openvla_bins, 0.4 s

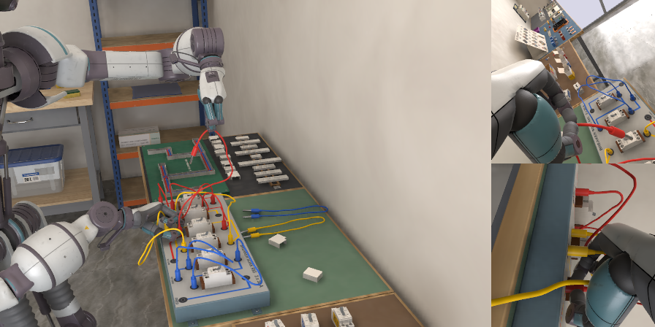R -187 203 1579, 90 44 8, 20 -55 81, 0, tips 20 43 133, 28 69 135, 9 56 79. L -91 -91 1445, 4 93 35, -25 -33 91, 0, tips 24 -48 134, 28 -65 136, 9 -56 79. Base. Camera 843, -4 -92 -38

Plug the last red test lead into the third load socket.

126 126 127 128 128 128 13 125 103 138 123 154 138 128 126 135 128 128 128 128 128 128 1 128 128 128 128 128 128 128 128 128 128 128 128
